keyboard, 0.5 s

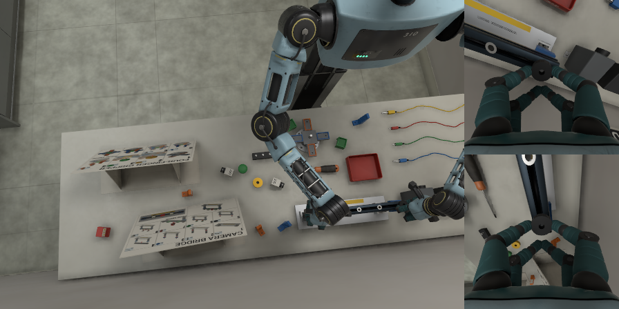R 294 1104 53, 0 100 0, -6 0 -100, 24, tips 19 -20 130, 19 20 131, -19 5 130, -19 -5 130. L 629 1105 68, 0 100 0, 89 1 46, 24, tips 19 20 130, 19 -20 131, -19 -6 130, -19 5 130. Base. Camera 1315, 1 97 24, 100 -1 0

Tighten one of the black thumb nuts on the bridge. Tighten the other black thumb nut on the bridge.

R> d15 w14 e62 x15 L> a18 w5 e59 x15
